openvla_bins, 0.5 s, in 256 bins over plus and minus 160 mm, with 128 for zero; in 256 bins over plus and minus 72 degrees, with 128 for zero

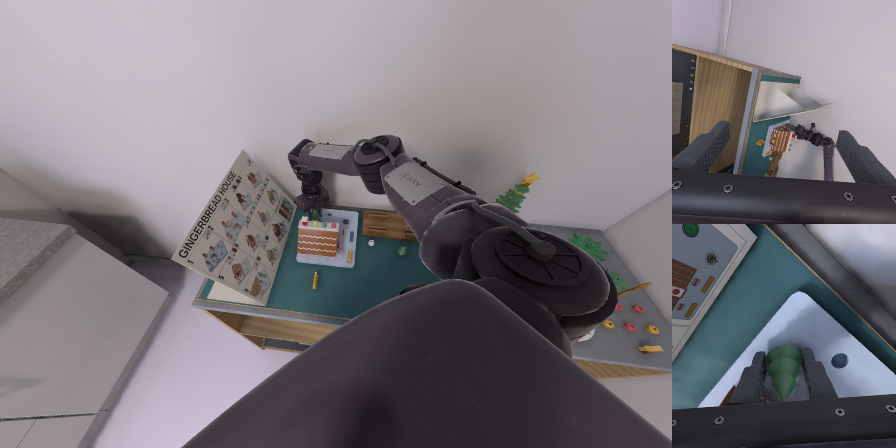R -83 -31 874, 0 62 79, 79 -49 38, 35. L -475 357 164, 3 -38 93, -9 -92 -37, 110. Base. Head -38 52. Camera 714, 0 -61 -79

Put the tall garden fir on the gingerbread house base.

128 131 131 128 128 128 0 128 128 128 128 128 128 255 128 128 128 128 128
